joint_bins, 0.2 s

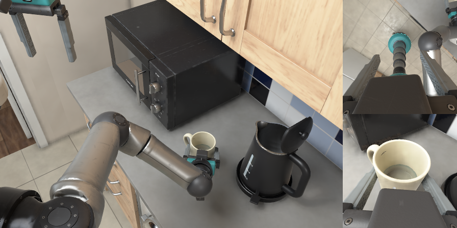R joints 80 -10 125 99 -11 -83 -125, 501 -357 1005, 88 6 -48, 6 -100 -1, 78. L joints 149 1 -112 59 149 -107 55, 338 -36 1453, 0 0 -100, 0 -100 0, 80. Torso joints 396. Camera -172 -398 1861, 68 14 -72, 20 -98 -1

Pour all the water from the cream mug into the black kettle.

150 119 130 130 127 166 143 216 128 127 128 126 128 127 128 255 127
